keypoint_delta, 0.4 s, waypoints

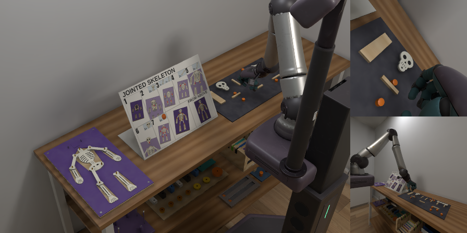R 343 1282 1646, 16 97 17, -73 0 69, 9, tips 18 30 106, 18 64 108, 7 43 74, -10 40 66, -22 39 59. Base. Camera 1364, 0 66 75, 100 0 0

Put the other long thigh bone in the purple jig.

R560516652517497492524495509i500500500m500500500r500500500l500500500
